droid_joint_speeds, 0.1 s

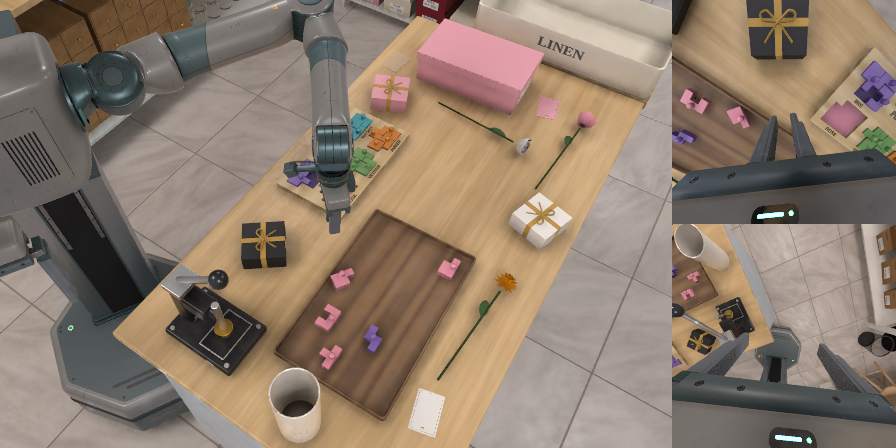R joints 119 15 -85 93 -61 100 -99, 520 1 402, 0 0 -100, 0 -100 0, 128. L joints 53 97 -62 119 89 -80 -81, 381 568 85, -1 0 -100, -97 25 1, 24. Torso joints 766. Base. Camera 1048 244 1142, -51 25 -82, 45 89 0

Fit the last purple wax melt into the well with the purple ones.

[0.00, 0.00, 0.00, 0.00, 0.00, 0.00, 0.00, 0.00, 0.14, -0.64, 0.21, -0.54, -0.17, -0.44, -0.02, 0.81, 0.000, 0.000, 0.000, 0.00]
